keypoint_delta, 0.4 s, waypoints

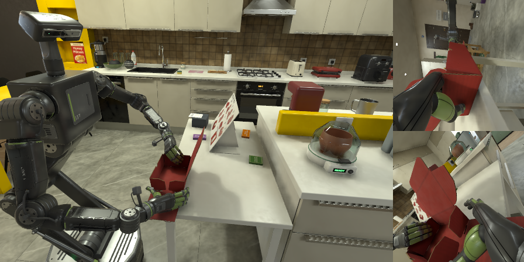R -108 603 699, 1 16 99, 100 3 -1, 96, tips 15 -36 106, 21 130 107, 4 130 108, -13 131 104, -31 125 83. L -78 618 922, 67 66 -34, 22 27 94, 11, tips 13 -34 124, 20 -60 125, 3 -60 125, -13 -59 122, -28 -61 109. Base. Camera 1394, 1 43 90, 100 -2 0

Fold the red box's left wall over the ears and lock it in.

R500500500500500500500500500t500500500i500500500m500500500r500500500l500500499 L498510495500498497505506518t504488496i500505498m501506497r501505498l500502500 B500500500
